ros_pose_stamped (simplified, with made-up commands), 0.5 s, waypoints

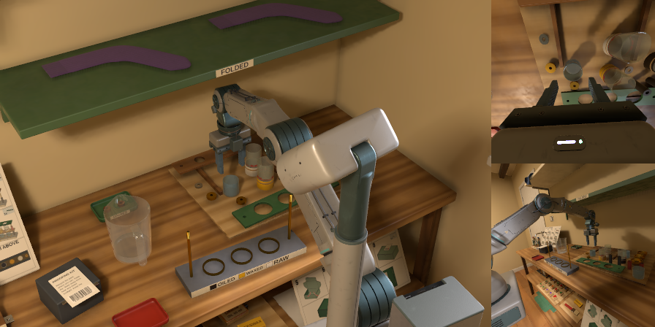R 726 6 113, -1 0 -100, 11 -99 0, 60. Base. Camera -754 646 1328, 73 -34 -60, -43 -90 -1
pose: {position: {x: 0.7258, y: 0.0061, z: 0.1130}, orientation: {x: 0.998, y: 0.056, z: -0.003, w: 0.001}}
gripper: {position: 0.0598}
base: {forward: 0.0000, left: 0.0000, turn_left: 0.000}

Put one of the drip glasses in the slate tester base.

pose: {position: {x: 0.7299, y: 0.0064, z: 0.0420}, orientation: {x: 0.998, y: 0.056, z: 0.002, w: 0.000}}
